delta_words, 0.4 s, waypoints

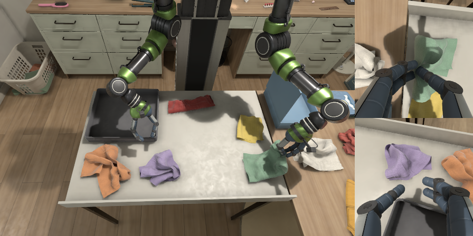R -107 768 415, 19 75 -64, -93 -6 -35, 32, tips 0 -25 145, 12 24 146, -12 24 147. L 467 742 336, 0 98 -21, -100 0 -3, 0, tips 0 12 144, 12 -2 145, -12 -3 146. Base. Camera 868, 3 83 55, 100 -3 0

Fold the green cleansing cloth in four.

R right 0 open 1t500500500i500501500m500501500 L left 19 down 8 near 2t500488496i500509496m500510495 B500500500
